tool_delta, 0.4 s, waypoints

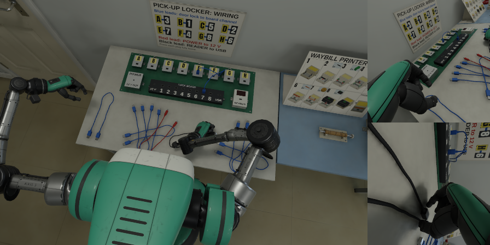R 142 1047 295, 71 71 -4, 6 0 100, 18, tips 16 24 124, 15 71 126, 6 43 74, -10 40 67, -21 39 59. L -453 843 410, 37 92 -13, -68 17 -71, 11, tips 15 -28 124, 15 -66 125, 7 -43 74, -10 -40 66, -22 -39 59. Base. Camera 1061, 0 95 32, 100 0 0

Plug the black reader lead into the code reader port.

R503501506501500501499t500500501i500499499m500500499r500500501l500500500 L500500500500500500501t500500500i500500500m500500499l500500500 B500500500
